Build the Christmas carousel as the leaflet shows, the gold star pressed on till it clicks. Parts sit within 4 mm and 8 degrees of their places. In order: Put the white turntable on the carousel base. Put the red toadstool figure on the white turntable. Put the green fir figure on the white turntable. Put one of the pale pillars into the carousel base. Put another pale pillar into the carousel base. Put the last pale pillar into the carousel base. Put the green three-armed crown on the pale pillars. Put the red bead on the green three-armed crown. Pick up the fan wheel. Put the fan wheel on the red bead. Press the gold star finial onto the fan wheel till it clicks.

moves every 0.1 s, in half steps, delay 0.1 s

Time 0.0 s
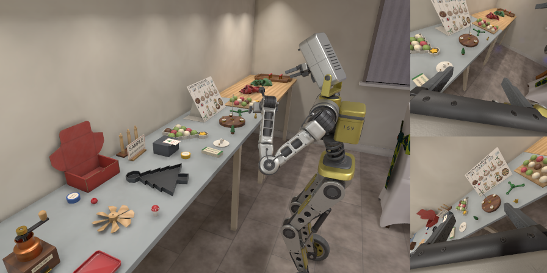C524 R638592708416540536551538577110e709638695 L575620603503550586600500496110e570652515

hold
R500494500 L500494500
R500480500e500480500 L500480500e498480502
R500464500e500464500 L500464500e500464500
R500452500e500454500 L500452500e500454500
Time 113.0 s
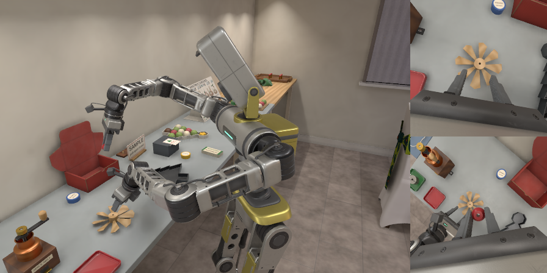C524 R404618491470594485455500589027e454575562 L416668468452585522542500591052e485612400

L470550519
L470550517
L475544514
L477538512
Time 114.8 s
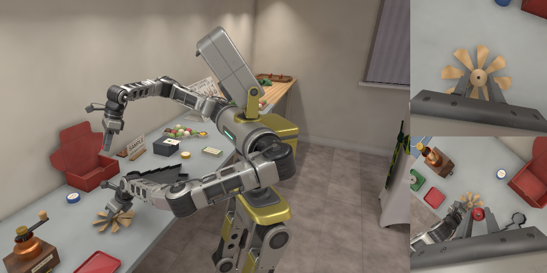C524 R403618491470594485455500589027e454575562 L406684474452585522542500591037e484620414

L513430464500492500500
L526434428500484500500
L535440401500478500500
L539446391500476498500
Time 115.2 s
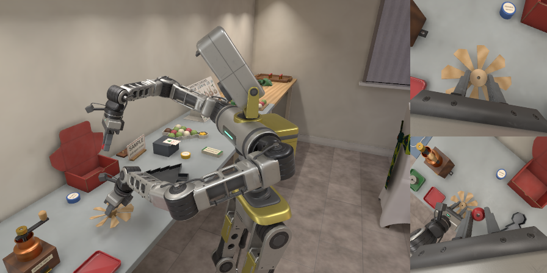C524 R403618491470594485455500589027e454575562 L410670461450585517533500594037e486613398

L542450388500476498500
L542450386500476500500e550466412
L542450386500474500500e554466419
Re502494500 L542450386500474498500e559468426
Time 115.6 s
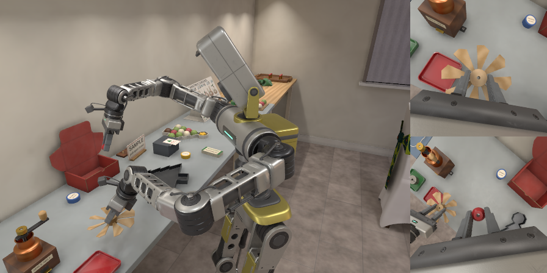C524 R403618491470594485455500589027e454575562 L419659437447585508515500599037e496606379

L540452389500476498500e561474434
L538456395500476500500e560474444
L531464414500480500500
L524474437500486500500
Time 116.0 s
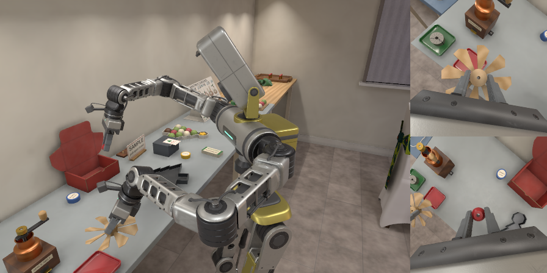C524 R404618491470594485455500589027e455575562 L427649415447585500499500600037e509601367

L512484468
hold
hold
hold
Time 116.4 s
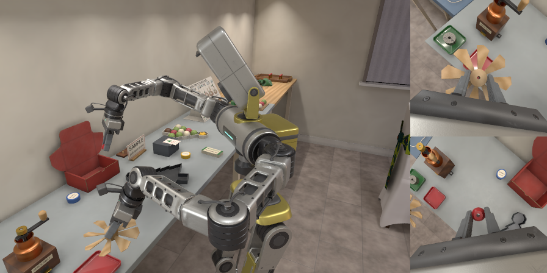C524 R403618491470594485455500589027e455575562 L428647411447585498496500600037e512600365

hold
B496500505
B489500513
L502500498 B481500523
R504498499 L504498499500498500500 B474499532
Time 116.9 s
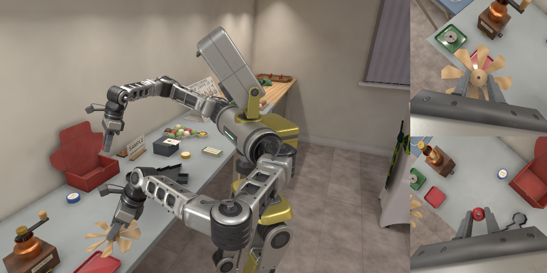C524 R406619488470594484453500588027e456575560 L432648409447585497494500600037e520600365

B467499541
L502498500 B461498549
R502498498 L502498498 B455498556
B449497563
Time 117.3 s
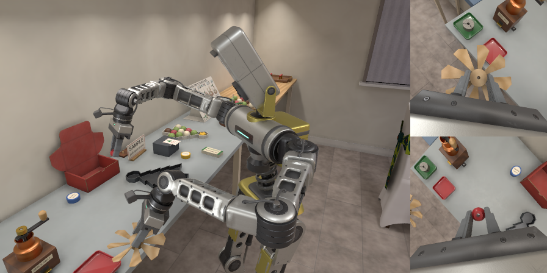C524 R420619475473594480442500581027e461575552 L457648400448585490480500598037e552600368

B444496569
R502498500500498502500 L502498500 B441496574
B438496578
R500500500 L502500500 B436495580
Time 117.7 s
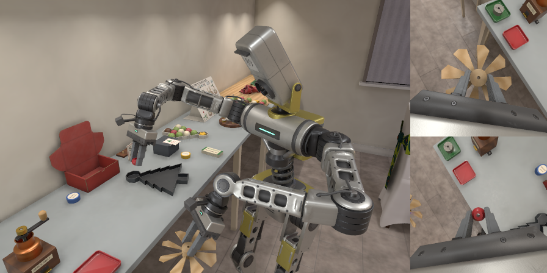C524 R443618460476594476428500569027e468574544 L493647393451585480462500593037e587600377

B435495582
B434495582
B435495582
B436495580
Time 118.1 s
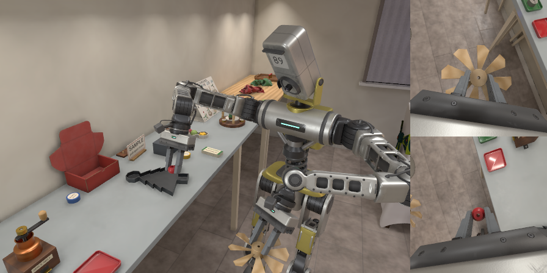C524 R482618446484594470411499546027e484574533 L548648395458585468439500579037e649600409

B439495577
B442496573
L498500500 B446497568
R498500500500500498500 B450497562
